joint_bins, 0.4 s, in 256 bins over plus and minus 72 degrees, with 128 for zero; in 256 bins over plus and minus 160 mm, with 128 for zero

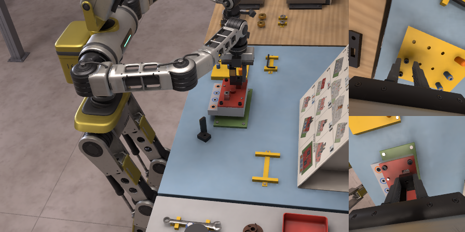R joints 90 -4 -88 63 -91 92 -23, 477 74 995, 0 0 -100, 100 0 0, 29. L joints 89 74 -99 100 -92 81 -145, 415 392 931, -1 0 -100, 14 -99 0, 28. Torso joints 440. Base. Camera 670 -1291 2017, -24 72 -65, 97 22 -12

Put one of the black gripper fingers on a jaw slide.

128 129 128 129 128 128 128 45 128 128 128 128 128 128 128 65 128 128 128 128
